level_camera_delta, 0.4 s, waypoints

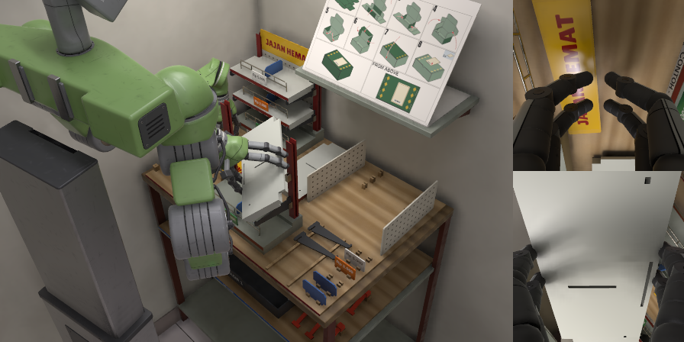R -46 917 1085, 63 76 14, -78 62 9, 126, tips 19 -74 146, 18 71 147, -18 71 146, -18 -74 146. L -177 1129 1533, 2 100 1, 74 -2 67, 12, tips 19 14 147, 18 -14 147, -18 -14 146, -18 15 147. Base. Camera 2062, -4 64 77, 100 6 0

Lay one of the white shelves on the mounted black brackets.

R467551549474459532488t500530505i500457504m500458504r500547506 L500500500t500501500i500500500m500500501r500500500 B500500500
